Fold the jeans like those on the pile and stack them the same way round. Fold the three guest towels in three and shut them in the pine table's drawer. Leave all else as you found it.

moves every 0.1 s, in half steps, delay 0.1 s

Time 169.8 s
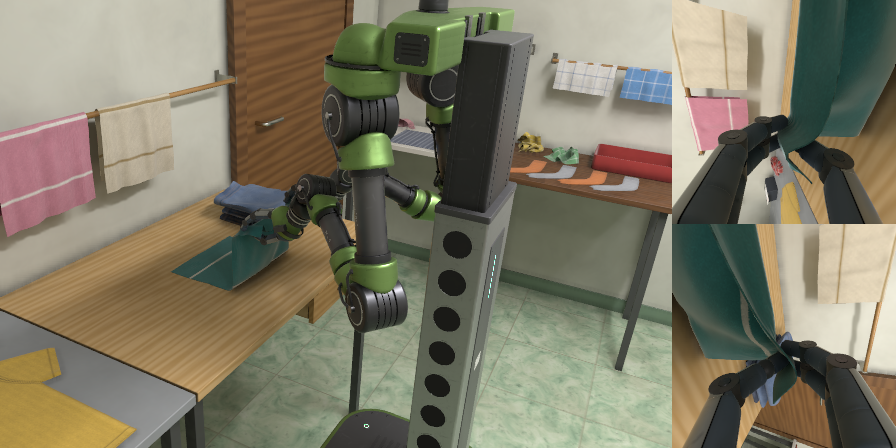C524 R472660644419534548471406517000t500497641i512505644m488506645e588658641 L448662600414534539531594486000t500503645i512496647m488495647e524657508

R544546477497500495500 L543546478497500495500
R539542480497500495500 L539544480497500495500
R536538483497500495500 L535538481
R531532486 L530532484498500496500
R525526487496498497500 L525526487498500496500
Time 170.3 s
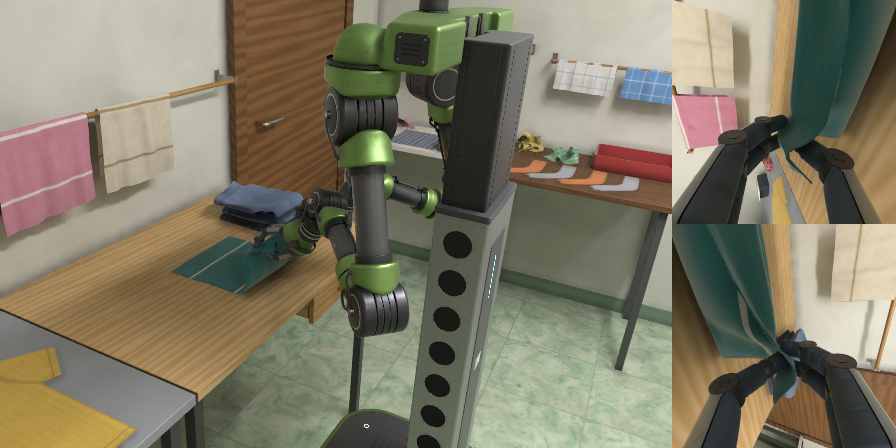C524 R480669640420537547468407519000t500497641i512505644m488506645e595655647 L456671596416537538534593484000t500503645i512496647m488495647e523653498

R518520491 L518520491
R512514494 L514514493
R509508495499500498500 L509508495
hold
R502502499
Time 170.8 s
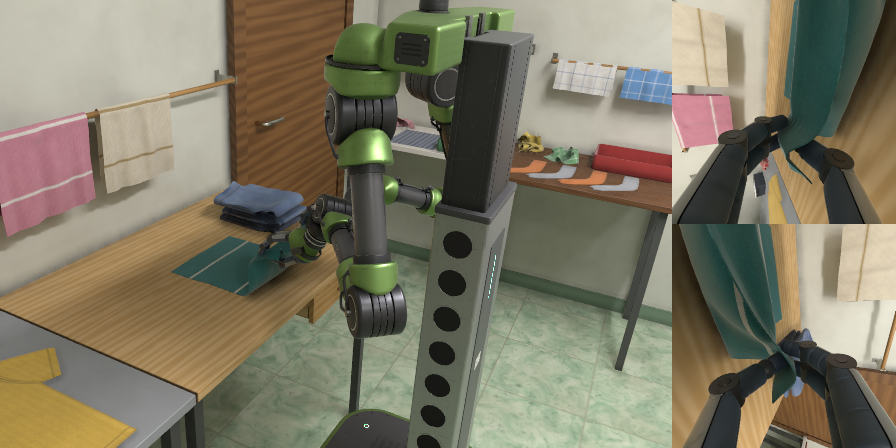C524 R483672638420539546466408520000t500497641i512505644m488506645e598654650 L460675595416539538535592484000t500503645i512496647m488495647e522652494

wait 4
L500500500
R501500502 L499500503
hold
hold
R500500500 L501500502
hold
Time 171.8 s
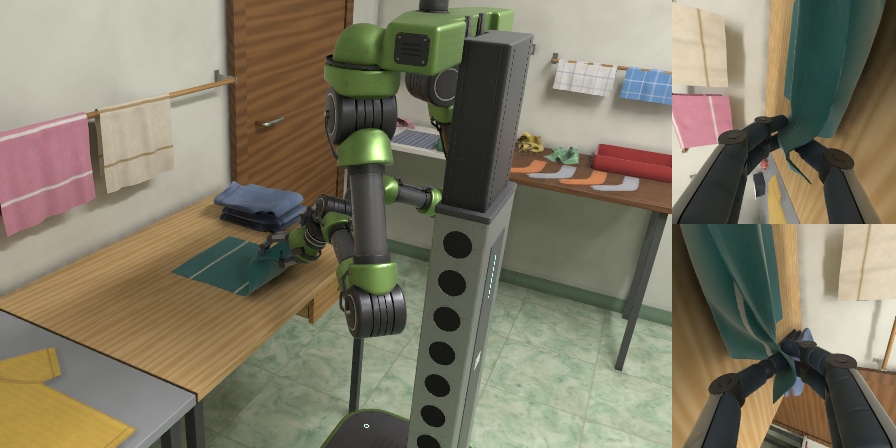C524 R483672639421539546466408520000t500497641i512505644m488506645e598653650 L459675595416539538535592484000t500503645i512496647m488495647e522652495

R500500500
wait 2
R496504502499500498500 L500502500499500498500
R493510504498500496500 L500506500499500494500
R488518506495500491500 L496510500496500488500
R482524509494500488500 L494516501494500485500
R475528513492500484500 L490520503492500484500
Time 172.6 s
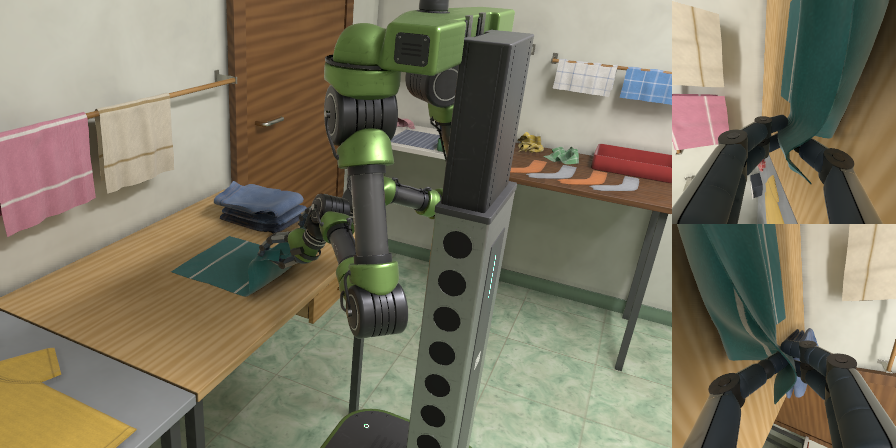C524 R482674639422542546464409521000t500497641i512505644m488506645e598654648 L459676595418542538539591483000t500503645i512496647m488495647e523652496

R470532516492500484500 L486524507491500482500
R466532518489500483500 L479526511493500481500t500474483
R466532518489500483500 L472530515493500481500
R465530519490500485500 L466530518493500483500
R466528518492500484500m500483491 L465530519492500484500
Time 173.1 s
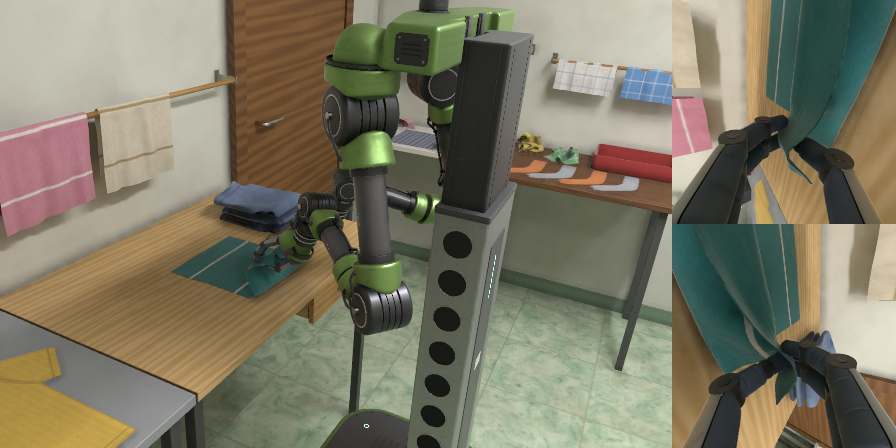C524 R476681642427553543454415527000t500497641i512505644m488506645e591657640 L456682597423554535549584478000t500503644i512496647m488495647e525655504

R467528519492500484500 L465530519492500484500
R469528518492500484500 L465530519492500484500
R468530517489500483500 L465532519493500481500
R468532517489500483500 L465534519492500480500
R468536517488500481500 L466534518492500480500
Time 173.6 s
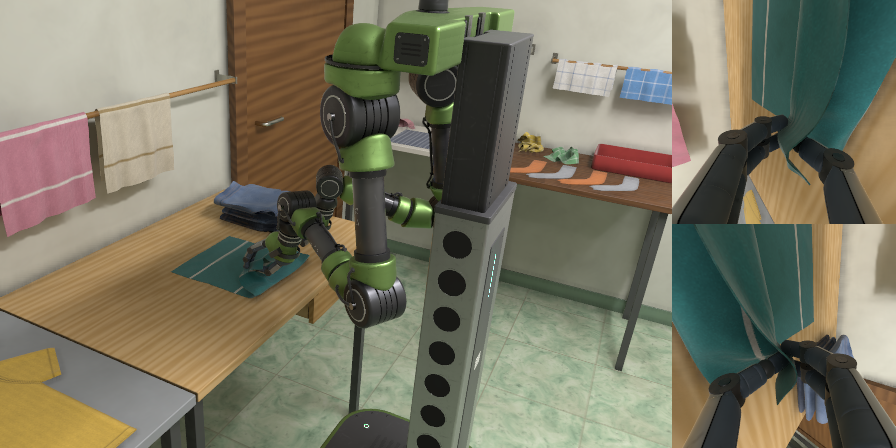C524 R469687646434564539445423532000t500497641i512505644m488506645e581660635 L448688601430564532558577474000t500503644i512496647m488495647e523659516

R468536517488500481500 L468536517492500480500
R470534516490500480500 L472534515490500480500
R473530514491500482500 L475532513491500482500
R479524511493500486500 L480526510493500486500
R486518507494500489500 L486518507494500489500
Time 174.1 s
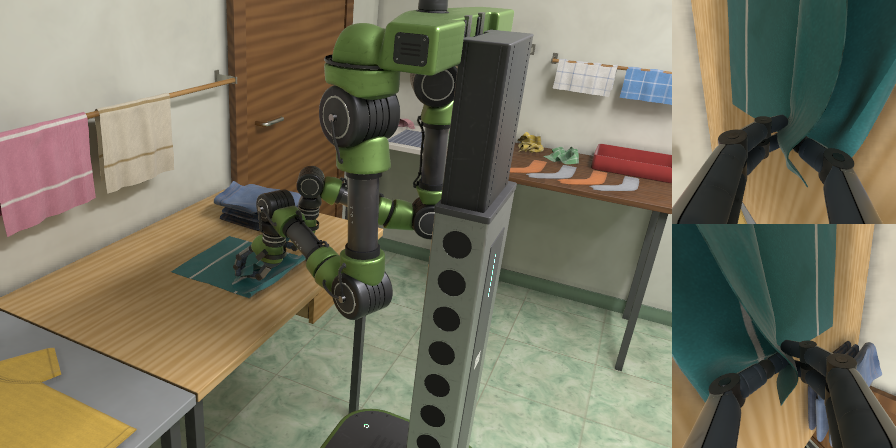C524 R463695649442574534436433537000t500497641i512505644m488506645e569662634 L442695604440575528568567469000t500503644i512496647m488495647e518662528

hold
R498504501 L498504501
hold
hold
R496490502 L495492503t500475484
R494482505t500510495i500490496m500489495 L489486506t500481489i500518490m500517490
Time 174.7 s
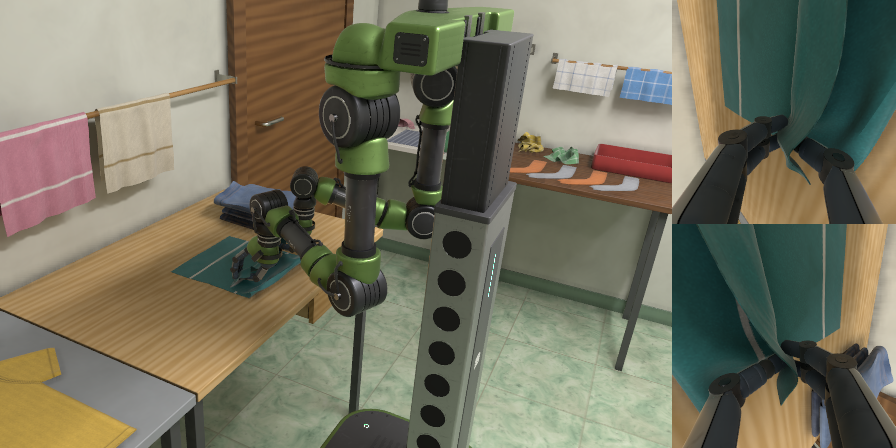C524 R462697650445577532433436538000t500497641i512505644m488506645e564662634 L441697604442577526570563468000t500503644i512496647m488495647e515662531

R489482508t500497501i500501500m500501499 L484486508t500500498i500501497m500501497
R485490510t500488504i500508502m500508501 L482490509t500505501i500498499m500498499
R479498511t500483505i500514503m500513502 L479496511t500516502i500488500m500489500
R477502512i500511502m500509502 L477498512t500510502i500493500m500495500
R473504514t500489501i500510501m500510501 L473498514t500514501i500487500m500489500
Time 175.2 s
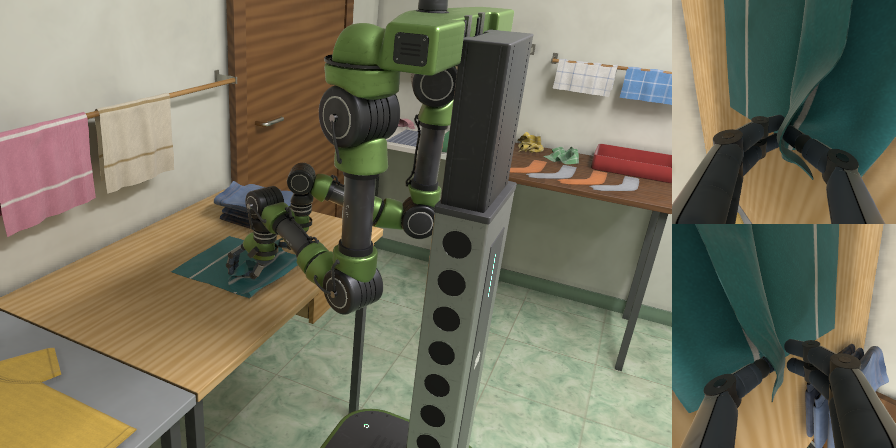C524 R459694651445577532433436538007t500488644i512512646m488512646e561662634 L438696606442577526570563468000t500509645i512492647m488491646e513662534

R470504516t500496500i500504500m500504500 L470496516t500503500i500496500m500497500
R468502517t500495500i500506500m500506500 L468496517t500509500i500491500m500490500
R466500518i500504500 L466496518t500503500i500497500m500496500
R466496518t500495500i500506500m500506500 L466496518t500508500i500492500m500491500
R466496518i500504500m500504500 L466494518
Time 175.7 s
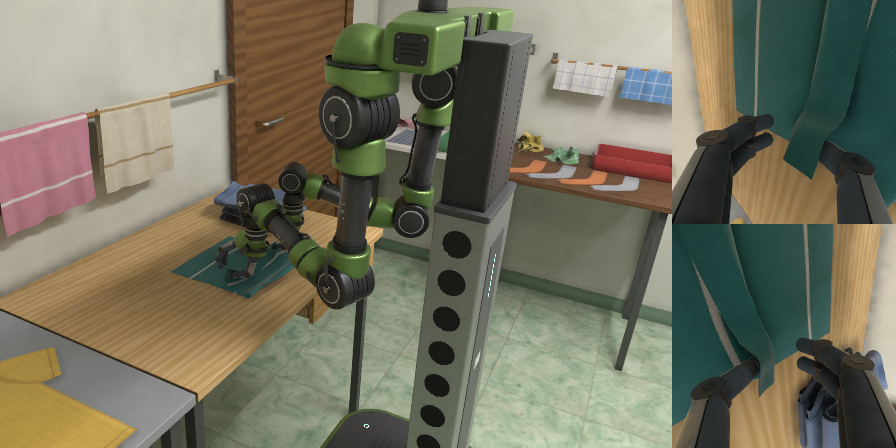C524 R453695655445577532433436538029t500476646i512522647m488522647e555662635 L432695609442577526570563468025t500522646i512480647m488480647e508662539

R468494517 L468494517
R473492517 L472492515m500498500
R476484515 L475486513
R481478512 L478478509
R484466508 L483466507
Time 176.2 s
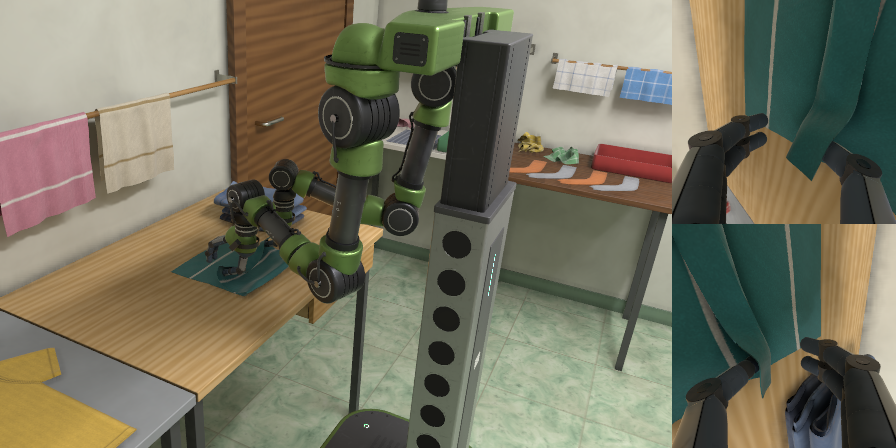C524 R447694658445577532433436538036t500473646i512526647m488526647e548661636 L425694613442577526570563468036t500527646i512474647m488474647e503662544

R488460504 L489460506
R494468501 L495468503
R498480501
hold
hold
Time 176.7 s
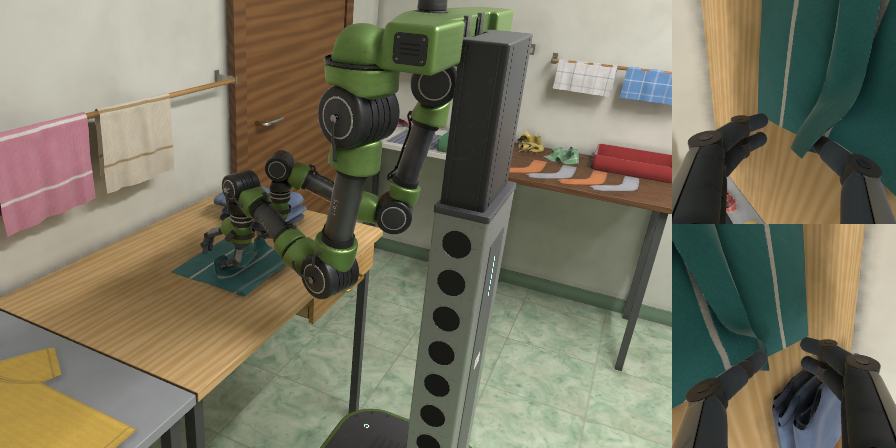C524 R444688659445577532433436538036t500473646i512526647m488526647e545661636 L423689614442577526570563468036t500527646i512474647m488474647e500661547

hold
hold
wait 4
B496500500
B484500500
L505496497 B467501500
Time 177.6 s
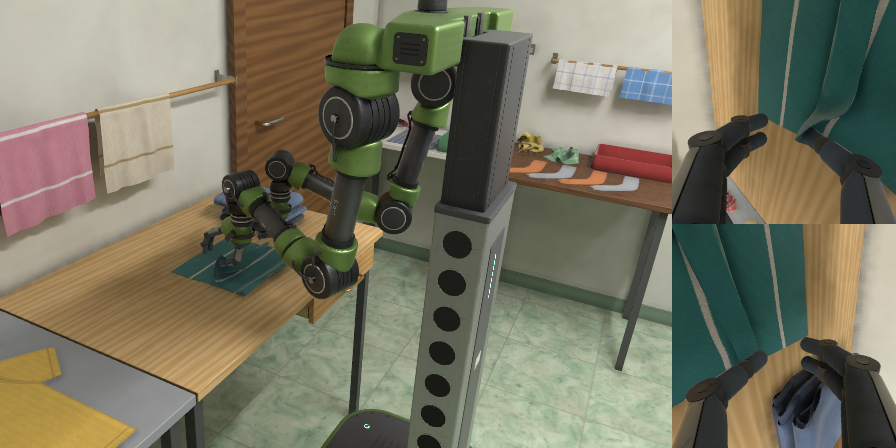C524 R445689659445577532433436539036t500473646i512526647m488526647e545661636 L423689614442577526570563468036t500527646i512474647m488474647e501661547

B454501499
B449501499
B452500500
B462500500
B478500500
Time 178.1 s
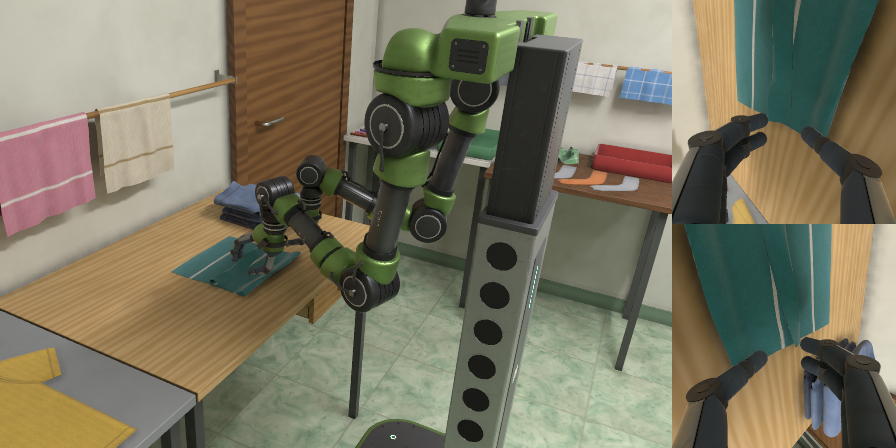C524 R468687647445576533434436538036t500473646i512526647m488526647e565661625 L447687601442577527570564468036t500527646i512474647m488474647e521661535

hold
hold
L495504503
hold
hold
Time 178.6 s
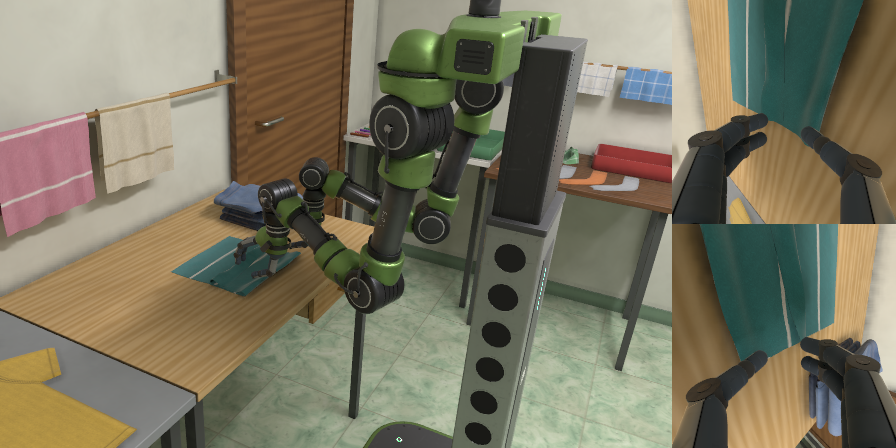C524 R468689647445577532433436539036t500473646i512526647m488526647e569661623 L447689601443578526570563468036t500527646i512474647m488474647e525661533

hold
hold
hold
hold
hold
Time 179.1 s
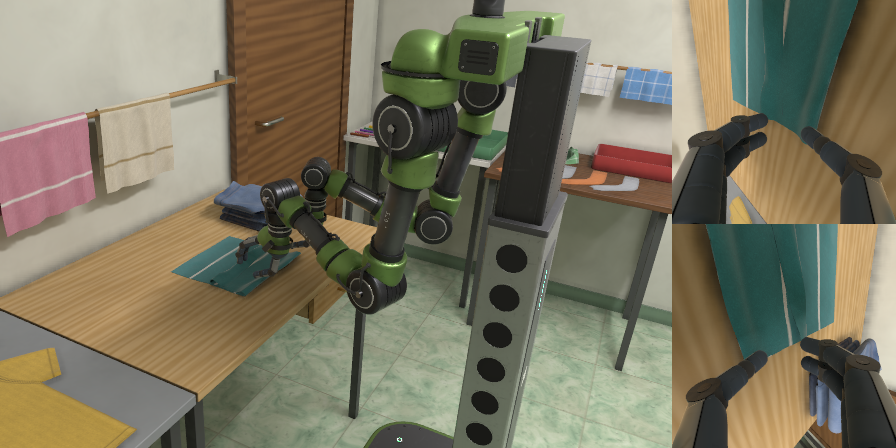C524 R470688646445577533433436539036t500473646i512526647m488526647e570661623 L448688600442577526570563468036t500527646i512474647m488474647e526661533

hold
hold
R498498501501498502500t500501500i500499500m500499500 L498498501501502502500t500498500i500501500m500501500
R493496504501494502500t500508498i500493499m500494499 L493498504501506502500t500491497i500507498m500506498
R489496508501490502500t500504500i500496500m500497500 L488496506501510502500t500496500i500504500m500504500
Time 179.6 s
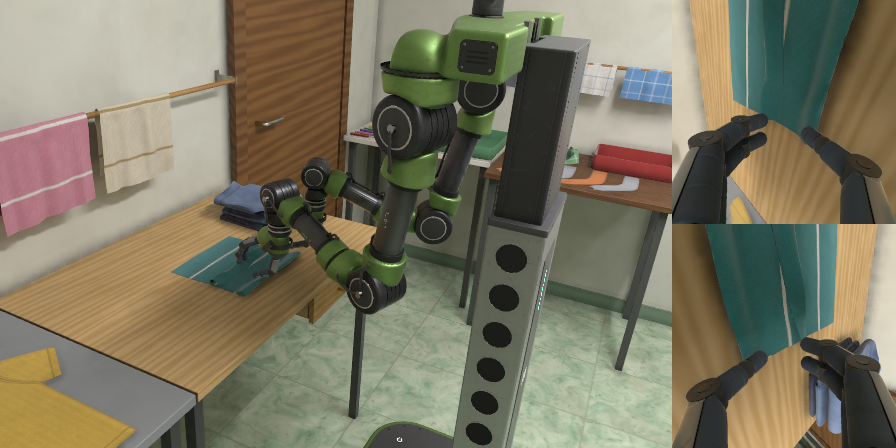C524 R469688646445577532433436538035t500474646i512526647m488526647e570661623 L448688600442577527570564467035t500526646i512475647m488474647e526661533

R485494510502486504500t500508497i500493498m500494498 L483496507502514504500t500492498i500506499m500506499
R481492512502480504500t500516494i500487496m500486496 L480494508502520504500t500484494i500512496m500513496
R476490515505476504500t500499501i500500501m500500501 L474494511501524506500t500497500i500502500m500502500
R471488518505472506500i500504502m500503502 L471492513502528508500t500506502i500496501m500497501
R467488519505468506500 L465490516502532508500
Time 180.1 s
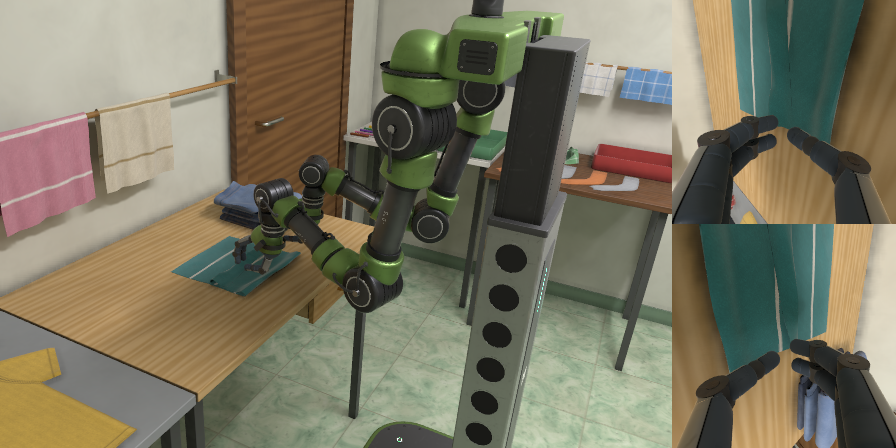C524 R465687648440575526431434529015t500484643i512517645m488517645e568660624 L444687603444575534564566460013t500514643i512484645m488484645e524661534

R464486521508464507500 L461490516501536511500i500496501
R463486524508460507500i500501500 L459488517501540511500m500498501
R463484524510456506500m500501500 L457488518499544512500
R463482524510454506500 L457486518500546513500
R463484524513454507500 L460488519498546514500
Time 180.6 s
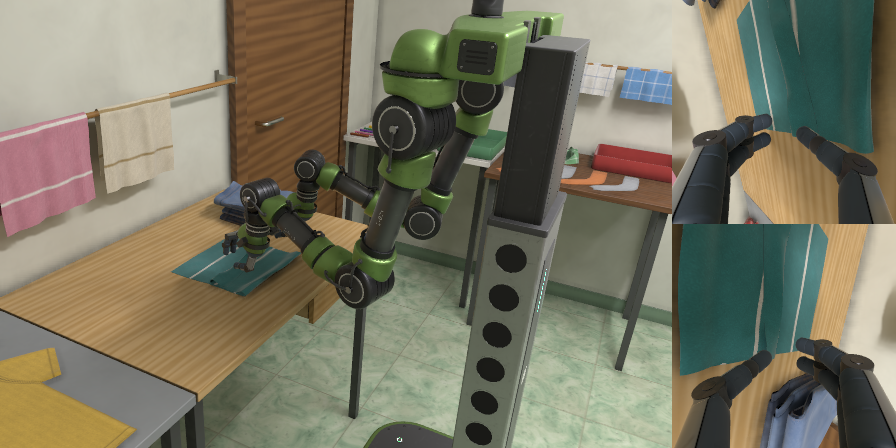C524 R458684653431571513429430507026t500478646i512521647m488521647e564659626 L436685607450572549547570446027t500522645i512479646m488478647e520660536

R465484523513454507500 L462488518498546514500
R465486520513454507500 L464490517496546513500
R469486518513454504500 L464490514496546513500
R471488518513454504500 L467492515496548513500
R473490517515452503500 L471492513496548513500
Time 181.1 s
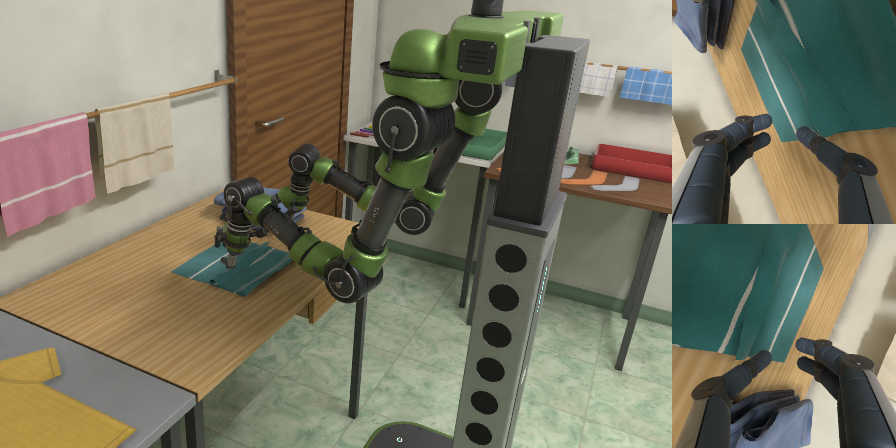C524 R450682656427568496434428478026t500478646i512521647m488522647e558657629 L428683610462568562520572433027t500522645i512479646m488478647e514658539

R473490517515454503500 L472494512494546514500
R476492515517454502500 L474494511492546515500
R478494514517454502500 L475496513492546515500
R480496513517454502500 L477498512492546515500
R480496513519454501500 L479498511490546516500
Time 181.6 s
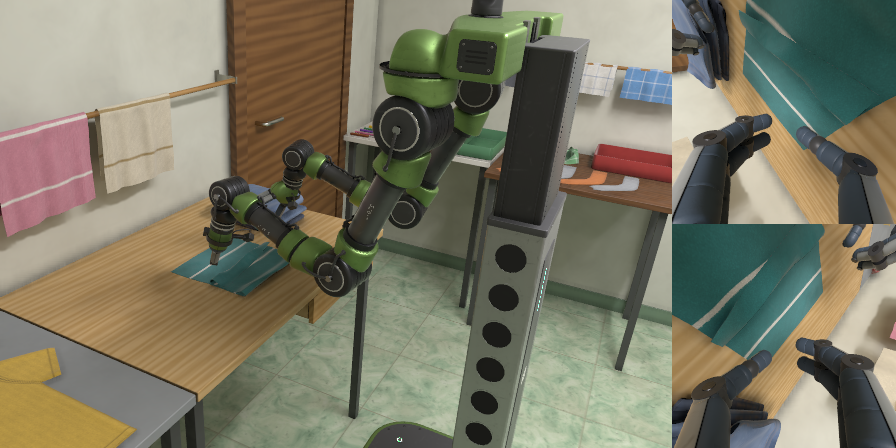C524 R445680659430568480447431451026t500478646i512521647m488522647e553655633 L423683614477568569491569428027t500522645i512479646m488478647e508656541

R481498510519454501500 L481500510490546516500
R481500508520454499500 L481502510489546517500
R481502508520456499500 L483502511489544517500
R484504508520456499500 L483504511488544515500
R484506508520456499500 L485504510488544515500
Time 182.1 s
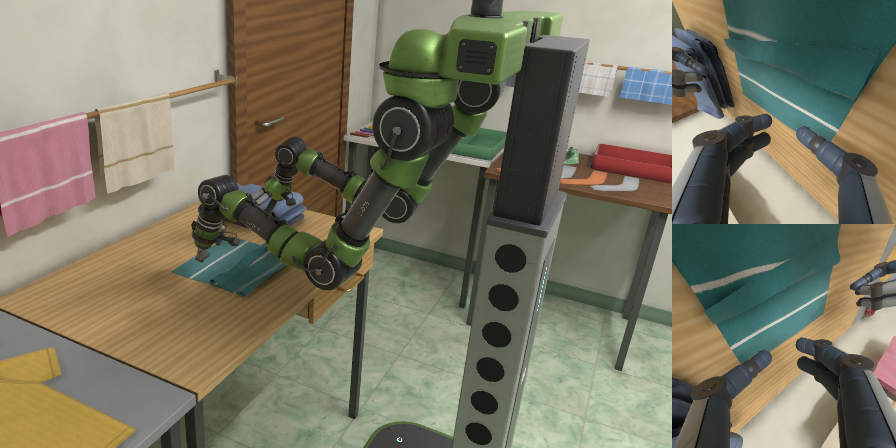C524 R441681661438572467466439429026t500478646i512521647m488522647e548652636 L419683616492572569461561432027t500522645i512479646m488478647e502653544

R484508508521456498500 L485506510486544516500
R483508507521456498500 L485508510486544516500
R485510506523456497500 L485510510484544517500
R485510506523456497500 L485510510484544517500
R485510506523456497500 L487510509484542517500
